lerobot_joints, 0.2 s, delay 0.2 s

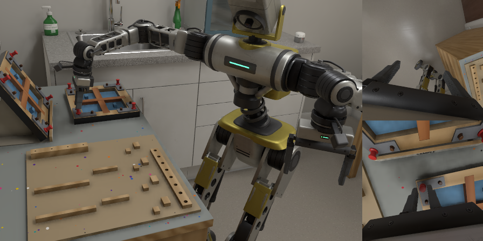R joints 103 96 -109 99 -97 75 30, 358 -538 78, 16 -7 -98, -44 -90 0, 24. L joints 97 85 -79 120 -80 106 -119, 330 370 204, 0 0 -100, 42 -91 0, 110. Torso joints 369. Base. Camera 1069 597 671, -68 -58 -45, -67 74 6
{"right_j1.pos": 103.2, "right_j2.pos": 96.2, "right_j3.pos": -109.3, "right_j4.pos": 99.3, "right_j5.pos": -97.3, "right_j6.pos": 75.4, "right_j7.pos": 30.2, "right_grip.pos": 22, "left_j1.pos": 97.1, "left_j2.pos": 84.9, "left_j3.pos": -78.8, "left_j4.pos": 119.7, "left_j5.pos": -80.1, "left_j6.pos": 105.6, "left_j7.pos": -118.8, "left_grip.pos": 100, "t1.pos": 369.2, "forward.pos": 0.0, "left.pos": 0.0, "turn_left.pos": 0.0}

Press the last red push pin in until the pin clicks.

{"right_j1.pos": 102.3, "right_j2.pos": 89.4, "right_j3.pos": -109.0, "right_j4.pos": 89.9, "right_j5.pos": -90.1, "right_j6.pos": 83.3, "right_j7.pos": 26.5, "right_grip.pos": 22, "left_j1.pos": 97.1, "left_j2.pos": 85.0, "left_j3.pos": -78.8, "left_j4.pos": 119.8, "left_j5.pos": -80.1, "left_j6.pos": 105.6, "left_j7.pos": -118.8, "left_grip.pos": 100, "t1.pos": 369.2, "forward.pos": -0.1, "left.pos": 0.0, "turn_left.pos": 0.0}
